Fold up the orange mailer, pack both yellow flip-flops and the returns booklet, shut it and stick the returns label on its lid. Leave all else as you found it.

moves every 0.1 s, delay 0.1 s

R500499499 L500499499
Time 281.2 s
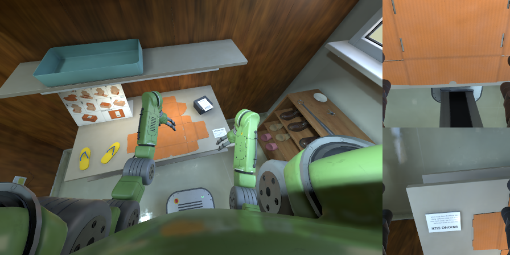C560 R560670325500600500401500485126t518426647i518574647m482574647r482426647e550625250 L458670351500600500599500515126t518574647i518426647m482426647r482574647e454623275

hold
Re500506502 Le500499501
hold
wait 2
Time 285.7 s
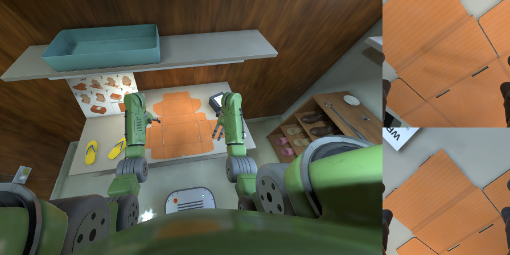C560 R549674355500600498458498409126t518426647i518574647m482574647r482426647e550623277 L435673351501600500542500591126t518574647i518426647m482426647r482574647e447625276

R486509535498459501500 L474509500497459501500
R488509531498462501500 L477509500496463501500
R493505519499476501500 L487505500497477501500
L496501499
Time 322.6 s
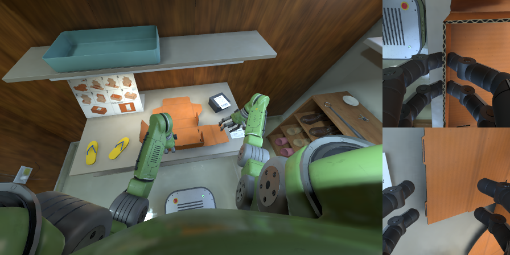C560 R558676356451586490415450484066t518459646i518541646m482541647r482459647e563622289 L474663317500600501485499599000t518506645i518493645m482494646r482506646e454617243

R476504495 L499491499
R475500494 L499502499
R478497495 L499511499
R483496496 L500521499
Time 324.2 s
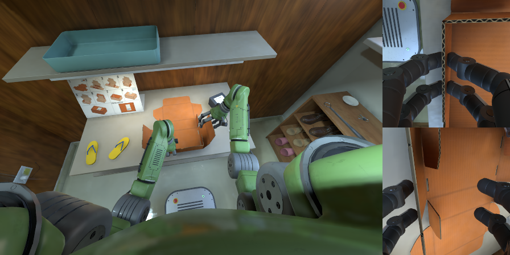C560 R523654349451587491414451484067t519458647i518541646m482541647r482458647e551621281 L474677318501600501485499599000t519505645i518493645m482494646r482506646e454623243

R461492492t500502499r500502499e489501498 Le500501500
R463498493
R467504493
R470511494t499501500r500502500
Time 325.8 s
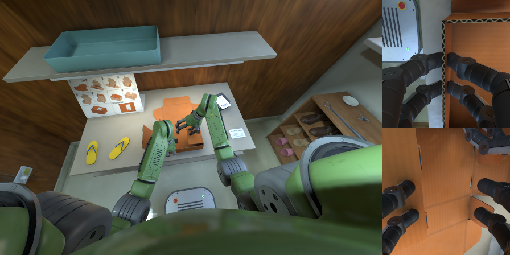C560 R492663343451587491415450484066t518459647i518541646m482541647r482459646e543628278 L474677318501600501485499599000t519505645i518493645m482494646r482506646e454624243

R503472500504502477500t500512500i500488500m500488500r500512500 Lt500501500i500499500m500500501r500501500
R504471505505501474500t500512500i500488500m500488500r500512500 Lt500501500m500499500r500501500
R506479513504500476500t500511500i500488500m500488500r500512500 Lt500502500i500499500m500499500r500501500
R516493528502500483500t500506499i500492499m500492499r500508499 Lt500502500i500499500m500499499r500502500
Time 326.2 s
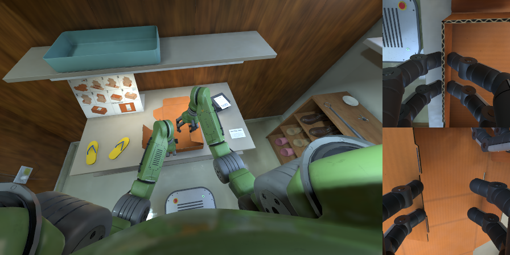C559 R495654345479598497404479484042t518472647i518530647m482529647r482471646e536619283 L474678317501600500485500599001t518507645i518490646m482491647r482508647e454624243

R526505540502500489500t500516495i500477493m500477492r500523493 Lt500506500i500495500m500494499r500507500
R532512545501500492500t500502500i500499500m500498500r500501500 Lt500513501i500487500m500486499r500515499
R531514543502500494500t500503500i500496500m500495500r500504500 Lt500517501i500482501m500482500r500518500
R526516535502500495500t500494503i500508504m500509504r500491504 Lt500519501i500480501m500481501r500519500
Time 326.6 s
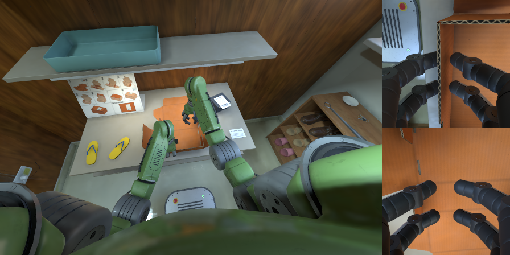C560 R504656359494600498402494483015t518484644i518514643m482514643r482486643e535615292 L474678317500600500485500599012t518514645i518486646m482486646r482514647e455624243

R519519525502500496500i500504502r500495502 L501496499t500517500i500482500m500483500r500517500
R512523515t500497501 L501482500i500489500m500489500
R506526508 L502469505t500506500
R502529503 L508474521
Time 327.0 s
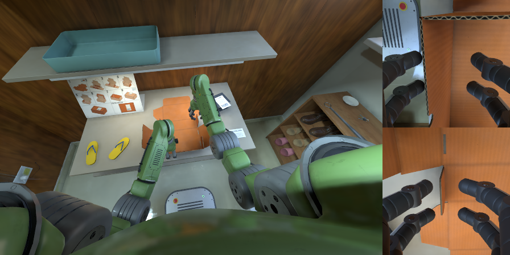C560 R513665371500600498401500483027t518478647i518522647m482522647r482478647e535615299 L474675317500600500485500599055t518535646i518465646m482466646r482534647e454623243

R501528500 L515487537
R501518500 L518501545500499500500
R500506500501500500500 L518512543500498500500
R500500499 L512526530
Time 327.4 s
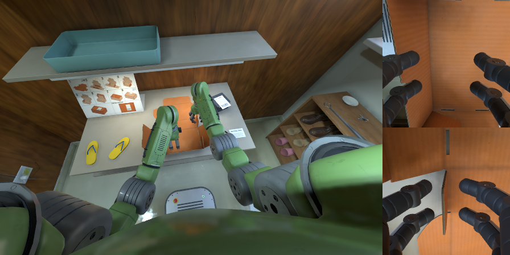C560 R513675373500600499401500483028t518478647i518522647m482522647r482478647e536619300 L479669331500600500484500599058t518537646i518463646m482464646r482537646e459619258

L506537515
L502542503
L500540499
L500533498
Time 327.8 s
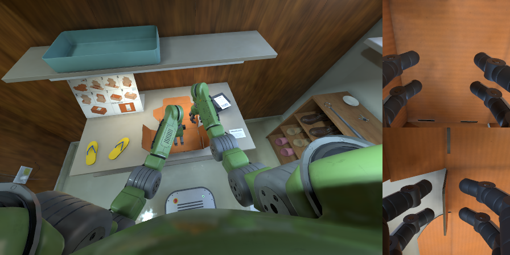C560 R513675372500600500401500483028t518478647i518522647m482522647r482478647e536619298 L482685339500600499483501599058t518537646i518463647m482464646r482537646e461624266

L500524499
L500513499
Lr500501501
hold
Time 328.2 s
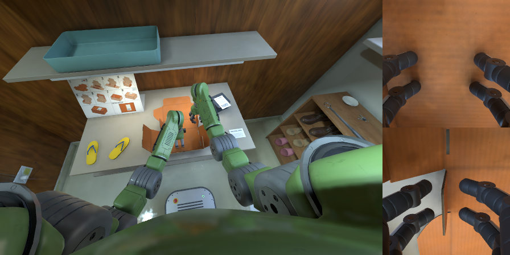C559 R513675373500600500401500483028t518478647i518522647m482522647r482478647e536619300 L483691341500600500483500599059t518537646i518462646m482463646r482536646e461625267

Li500502501m500500501r500502501
hold
hold
Li500503502
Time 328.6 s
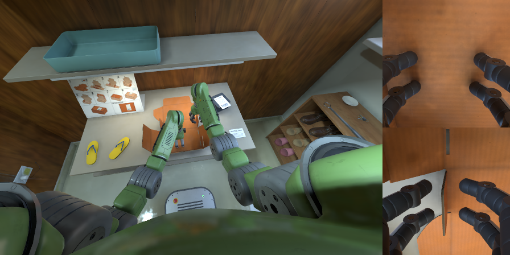C559 R513675373500600500401500483028t518478647i518522647m482522647r482478647e536619300 L483691341501600500483500599059t518537646i518461646m482462646r482536646e461625267

R501500501 Lm500501502r500503502
hold
Li500503502r500504502
Li500504501m500501501
hold
Rm500489499r500511499 Lr500505501
Rm500488498r500512498
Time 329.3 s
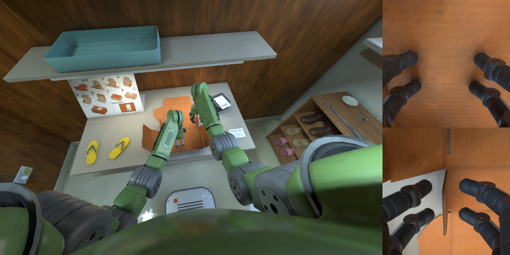C559 R513675373500600500401500483028t518478647i518522647m482521647r482479647e536619300 L483690341501600500483500599059t518537646i518462647m482463647r482535647e461625268

Rm500488497r500512497 Li500505501m500501500r500506501
Rm500488496r500512496
Rm500489497r500511497
R500500500 Lm500501500
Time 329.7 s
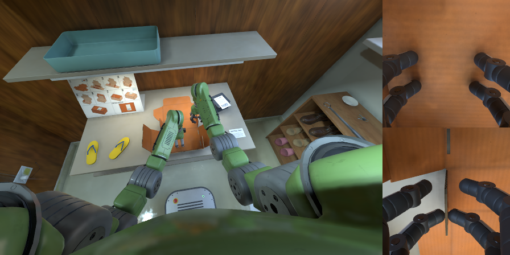C559 R513675373500600500401500483028t518478647i518522647m482508644r482492644e536619300 L483690341501600500483500599059t518537646i518462647m482463647r482536647e461625267

Rm500489496r500511496 Li500505500r500507500
Rm500488494r500513494
Rm500486493r500514493 Li500505500
hold
Li500505501
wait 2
R501497492500501500500 Lr500507501
R502494484
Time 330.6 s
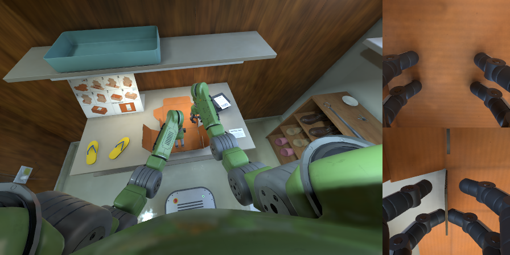C559 R513675373500600500401500483028t518478647i518522647m482507644r482493644e536619300 L483690341501600499483501599059t518537646i518463646m482463646r482537646e461625268

R503494479 L499511497r500507502
R503497478 Li500506501
R504499478
R503502478
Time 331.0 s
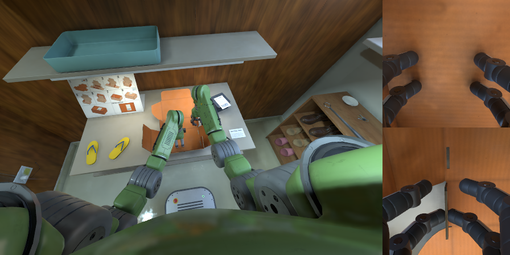C559 R514673366500600501401500484028t518478647i518522647m482507644r482493644e538622293 L483690341501600500484500599059t518537646i518462646m482463647r482537646e461625267

R503504478
R503506479
R502505487
Lm500499500
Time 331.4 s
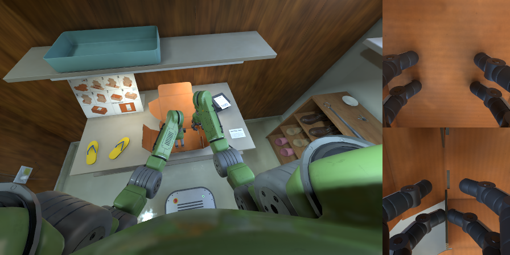C559 R516674357500600501401500484028t518478647i518522647m482507644r482493644e540625285 L483690341501600500484500599059t518537646i518462647m482463647r482537647e461625267

Li500506501
R500501499 Lm500499500
R501502498 Lr500508501
R501506491
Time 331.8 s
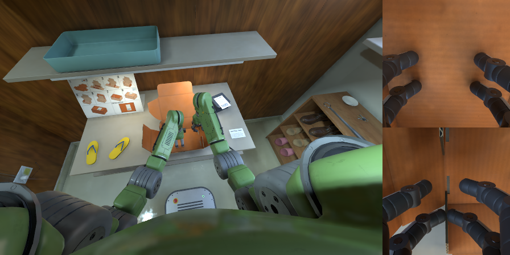C559 R516674356500600501401500484028t518478647i518522647m482507644r482493644e540625284 L483690341500600500484500599059t518537646i518462647m482463647r482537647e461625267

R502511483499501500500
R502515480
R502517481 Li500507500
R502519483
